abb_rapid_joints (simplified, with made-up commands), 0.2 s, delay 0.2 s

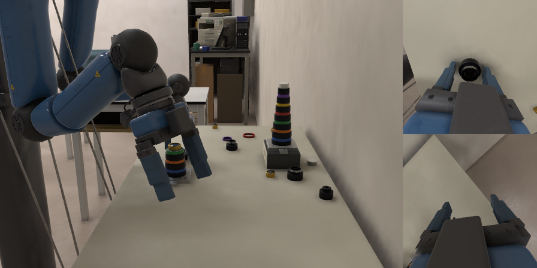R joints 30 -8 132 0 -100 0, 395 -398 207, 36 -21 -91, -50 -87 0, 94. L joints 7 -20 112 0 -92 82, 305 245 20, 0 0 -100, 100 -2 0, 64. Torso joints 760. Base. Camera 468 -1015 480, -7 95 -30, 100 7 -1
T_ROB_R: MoveAbsJ [30.1,-7.8,132.3,0.0,-99.6,-0.2], v10, fine, tool0;
T_ROB_R: g_MoveTo 94.0;
T_ROB_L: MoveAbsJ [7.3,-20.3,111.9,-0.1,-91.6,81.7], v10, fine, tool0;
T_ROB_L: g_MoveTo 64.2;
Set_torso [760.3];
Set_base [0.0,0.0,0.0];

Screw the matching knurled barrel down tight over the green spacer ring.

T_ROB_L: MoveAbsJ [7.3,-20.2,111.1,-0.1,-90.8,81.7], v20, fine, tool0;
T_ROB_L: g_MoveTo 41.2;
Set_base [0.1,-0.1,0.0];
